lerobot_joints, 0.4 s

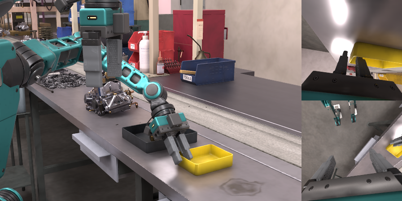R joints 124 5 -86 87 -56 98 -95, 343 54 307, 0 0 -100, 0 100 0, 94. L joints -36 95 12 109 121 -29 -49, 441 346 32, 49 -49 -72, 71 71 0, 25. Torso joints 124. Camera 609 -613 437, -25 94 -24, 97 26 -1
{"right_j1.pos": 123.8, "right_j2.pos": 5.2, "right_j3.pos": -85.8, "right_j4.pos": 86.7, "right_j5.pos": -56.4, "right_j6.pos": 98.2, "right_j7.pos": -94.7, "right_grip.pos": 100, "left_j1.pos": -36.3, "left_j2.pos": 94.6, "left_j3.pos": 12.2, "left_j4.pos": 108.6, "left_j5.pos": 121.0, "left_j6.pos": -29.1, "left_j7.pos": -49.2, "left_grip.pos": 26, "t1.pos": 124.1}

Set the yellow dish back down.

{"right_j1.pos": 123.9, "right_j2.pos": 5.2, "right_j3.pos": -85.8, "right_j4.pos": 86.7, "right_j5.pos": -56.4, "right_j6.pos": 98.2, "right_j7.pos": -94.7, "right_grip.pos": 100, "left_j1.pos": -32.0, "left_j2.pos": 92.3, "left_j3.pos": 11.3, "left_j4.pos": 109.2, "left_j5.pos": 117.0, "left_j6.pos": -32.5, "left_j7.pos": -45.7, "left_grip.pos": 32, "t1.pos": 124.1}
